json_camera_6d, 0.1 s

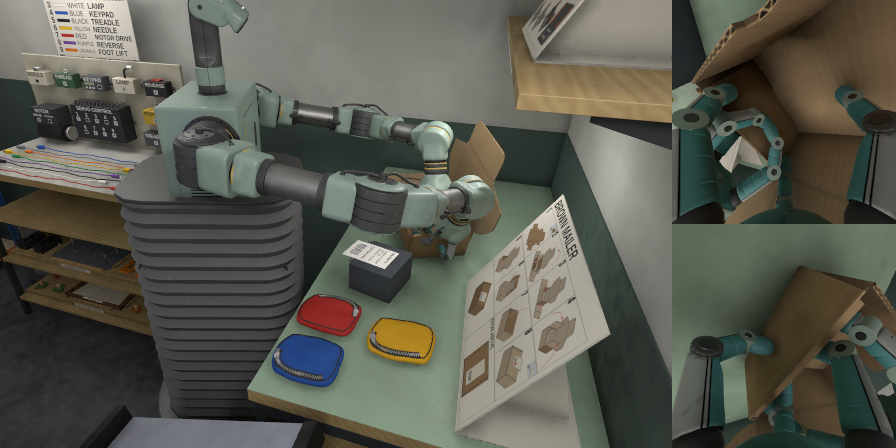R 271 46 1139, -9 44 90, -11 -90 43, 7, tips 0 -21 132, 6 4 132, -6 4 132. L 266 15 1156, 4 98 17, -13 -17 98, 122, tips 0 70 147, 60 -30 148, -62 -33 147. Base. Camera 645, 1 -87 -49
{"right": {"position": [0.271, 0.046, 1.139], "rotation": [-0.990, 0.064, -0.125, -0.112, -0.897, 0.427], "gripper": 0.007, "thumb": [0.000, -0.021, 0.132], "index": [0.006, 0.004, 0.132], "middle": [-0.006, 0.004, 0.132]}, "left": {"position": [0.266, 0.015, 1.156], "rotation": [-0.991, 0.064, -0.121, -0.130, -0.166, 0.977], "gripper": 0.122, "thumb": [0.000, 0.070, 0.147], "index": [0.060, -0.030, 0.148], "middle": [-0.062, -0.033, 0.147]}, "base": [0.000, 0.000, 0.000]}

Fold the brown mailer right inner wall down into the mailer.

{"right": {"position": [0.270, 0.047, 1.141], "rotation": [-0.990, 0.064, -0.129, -0.113, -0.899, 0.423], "gripper": 0.000, "thumb": [0.000, -0.015, 0.130], "index": [-0.001, 0.000, 0.127], "middle": [0.001, -0.001, 0.127]}, "left": {"position": [0.266, 0.016, 1.155], "rotation": [-0.990, 0.063, -0.122, -0.131, -0.163, 0.978], "gripper": 0.142, "thumb": [0.000, 0.077, 0.144], "index": [0.072, -0.055, 0.139], "middle": [-0.066, -0.044, 0.145]}, "base": [0.000, 0.000, 0.000]}
